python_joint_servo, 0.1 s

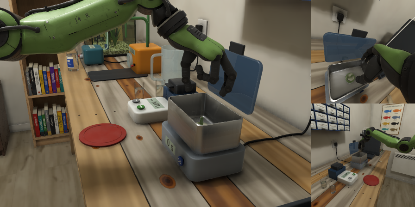R joints 42 21 68 -73 36, 686 -393 184, 13 5 -99, 74 -68 6, 60, tips 15 9 124, 23 85 125, 6 84 125, -10 40 66. Torso joints 827. Camera 385 -901 387, 32 87 -38, 94 -34 1
arm.servo_j([0.730, 0.375, 1.184, -1.276, 0.623])
arm.gripper.move(0.060)
arm.move_thumb(0.015, 0.009, 0.124)
arm.move_index(0.023, 0.085, 0.125)
arm.move_middle(0.006, 0.084, 0.125)
arm.move_ring(-0.010, 0.040, 0.066)
torso.move(0.827)

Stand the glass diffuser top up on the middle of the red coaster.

arm.servo_j([0.729, 0.367, 1.162, -1.271, 0.655])
arm.gripper.move(0.061)
